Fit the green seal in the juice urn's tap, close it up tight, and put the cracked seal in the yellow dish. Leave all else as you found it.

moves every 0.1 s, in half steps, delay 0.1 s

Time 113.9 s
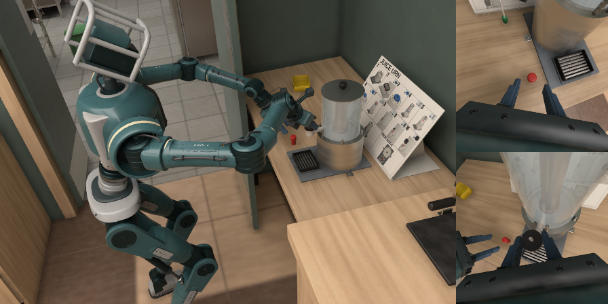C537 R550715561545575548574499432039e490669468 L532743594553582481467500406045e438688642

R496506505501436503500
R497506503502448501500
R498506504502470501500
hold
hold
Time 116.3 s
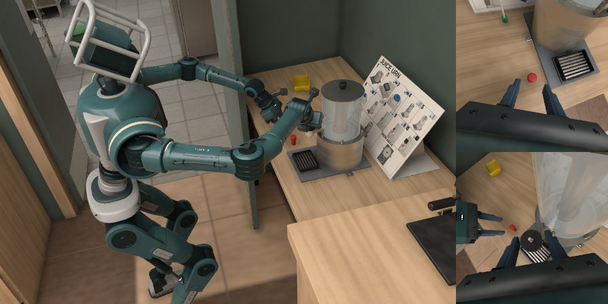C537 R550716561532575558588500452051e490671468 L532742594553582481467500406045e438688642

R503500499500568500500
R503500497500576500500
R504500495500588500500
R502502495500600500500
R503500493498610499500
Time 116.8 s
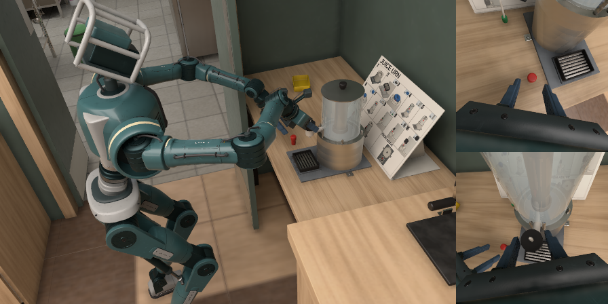C537 R550716560560575526539500408051e492667476 L532742594553582481467500406045e438688642

R501500492498612499500
R499500493498608499500
R496500494500598500500
R494500495500584500500
R495500498500570500500
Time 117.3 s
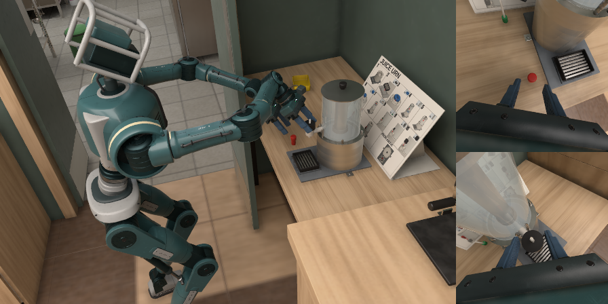C537 R551716559557575466448501414051e491669509 L532742594553582481467500406045e438688642

R496500498500548500500
R496500498498522499500
hold
R501502498500500500500
hold
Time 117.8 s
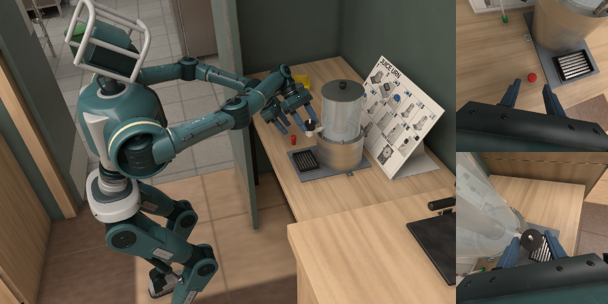C537 R549716558541575448421500439051e484671526 L532742594553582481467500406045e438688642

hold
R500500500500500500460
R502498501500500500460
R501498503500500500460
R501500503500500500460
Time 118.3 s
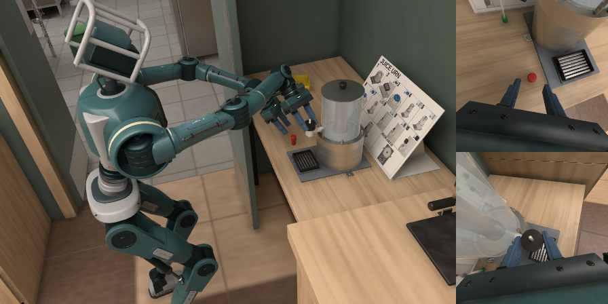C537 R550716558541575448421500439040e484671526 L532742594553582481467500406045e438688642

hold
hold
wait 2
R501500503500486500500
R503500503500464500500
R502500505500442500500
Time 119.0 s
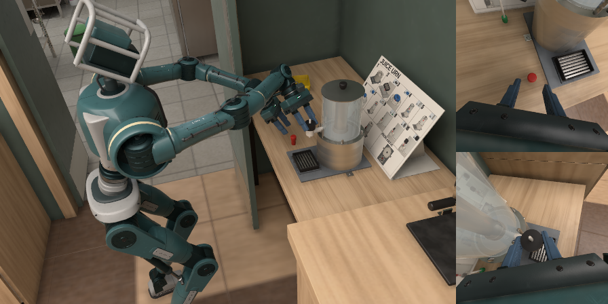C537 R550716558542575449423500437039e485671524 L532742594553582481467500406045e438688642

R504500506500422500500
R501500507499410502500e529478377
R501500507501400503500
R499500508501390503500
R496500509501392503500
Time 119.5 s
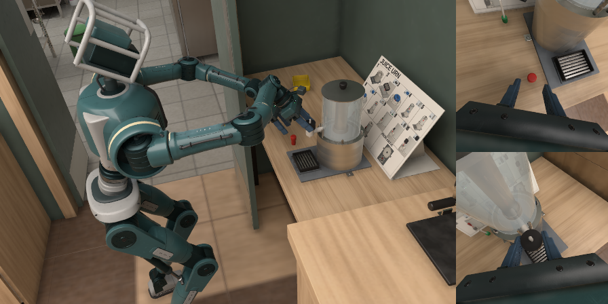C537 R551716560566575495492500400039e493667488 L532742594553582481467500406045e438688642

R496500509501398503500e490496399
R494500508501406503500e487490422
R495500506502420501500
R495500506502430501500
R496500505502434501500
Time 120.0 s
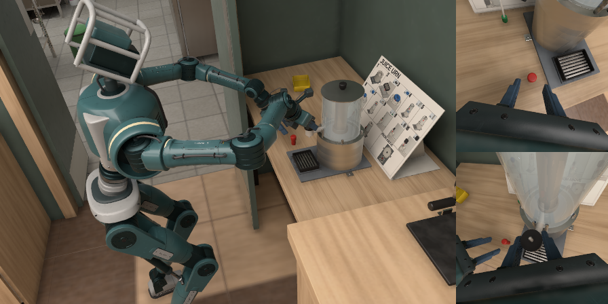C537 R550716561550575543565500424039e491666471 L532743594553583481467500406045e438688642

R496500505502434501500
R496498505502438501500
R496498505502458501500
hold
hold
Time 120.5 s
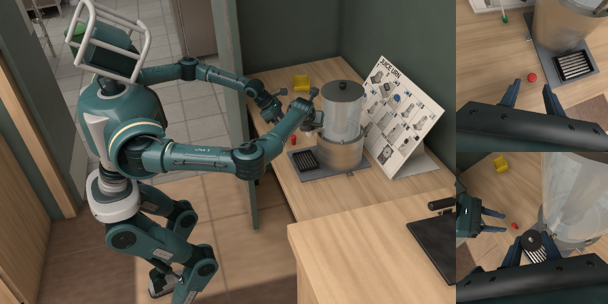C537 R549716562521575562595500468039e490673469 L532742594553582481467500406045e438688642

hold
R498498504502500501514
R498498504502500501512
hold
R499502497
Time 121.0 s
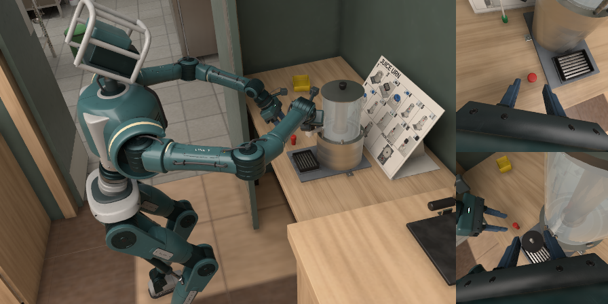C537 R549716562521575563595500468051e491673469 L532742594553582481467500406045e438688642

R501502498499512502500
R503502497499536502500
R503500497500556500500
R503500497500566500500
R503500497500568500500e503476517
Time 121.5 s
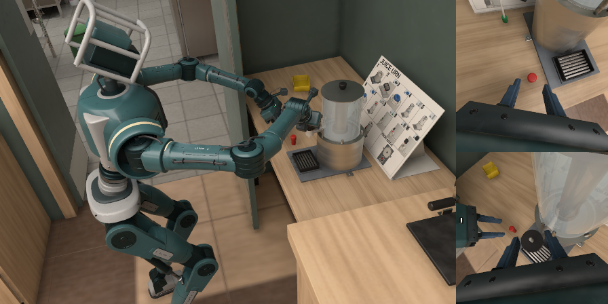C537 R549716562537575555582500443051e490667469 L532742594553582481467500406045e438688642

R503500497500568500500
R504500495500578500500
R504500495500590500500
R502500495500602500500
R503500493498612499500
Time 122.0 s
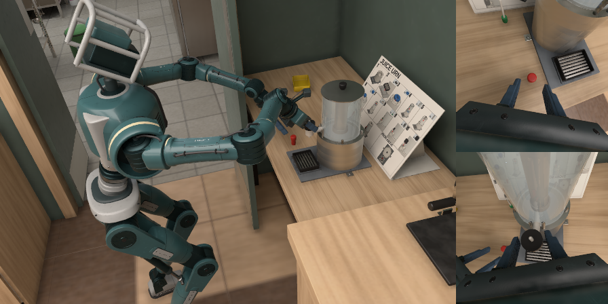C537 R550716561562575523534501406051e492665478 L532742594553582481467500406045e438688642

R501500492498612499500e493500637
R498500495498604499500
R496498494500594500500
R494500495500580500500
R495500498500566500500
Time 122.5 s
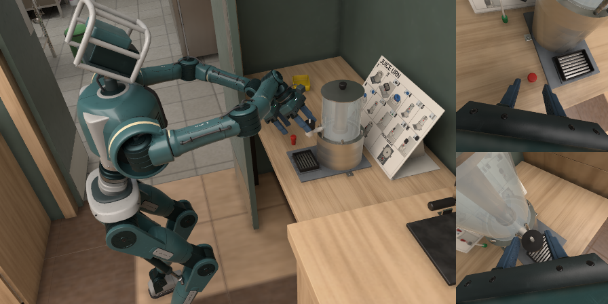C537 R550716559555575464445501417051e490667511 L532742594553582481467500406045e438688642

R496500498500540500500
hold
hold
hold
R502500501500500500460
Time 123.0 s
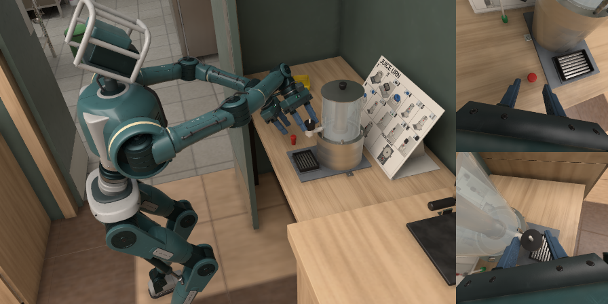C537 R549716558541575448421501439051e484670526 L532742594553582481467500406045e438688642

R502500501500500500460
R500500500500500500460
R502500501500500500461
R502500501500498500500
R502500501500480500500
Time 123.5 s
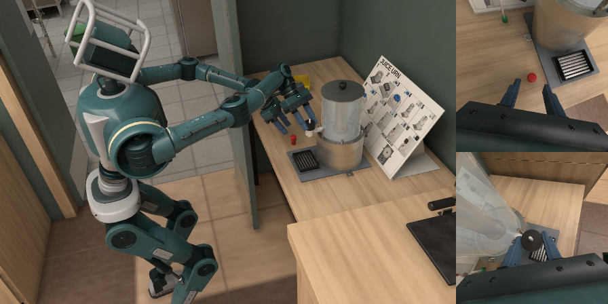C537 R549716558540575448421500439039e484670526 L532742594553582481467500406045e438688642

R503500503500458500500
R503502503500436500500
R504502506500420500500
R502502505499406502500
R501502507499396502500
